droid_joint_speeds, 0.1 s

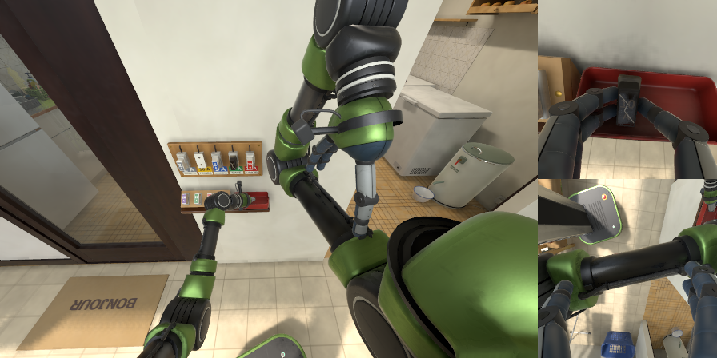R joints 4 78 131 -5 112 3, 258 -224 1312, 2 1 -100, 98 -19 1, 126, tips 0 -75 146, 12 74 147, -12 74 147. L joints -28 31 77 40 -66 75, 698 -169 866, 65 -28 -70, -39 -92 0, 18, tips 0 18 145, 12 -17 147, -12 -17 147. Torso joints 514. Base. Camera 110 -36 1530, 68 -31 -67, -41 -91 0

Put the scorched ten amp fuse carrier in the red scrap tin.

[0.00, 0.00, 0.00, 0.00, 0.00, 0.00, 0.00, 0.000, 0.000, 0.000, 0.000, 0.000, 0.000, 0.000, 0.000, 0.000, 0.00, 0.00, 0.00, 0.00, 0.00, 0.00, 0.82, 0.000, 0.020, 0.000, 0.000, -0.021, 0.002, 0.000, -0.020, 0.002, 0.000, 0.000, 0.000, 0.00]
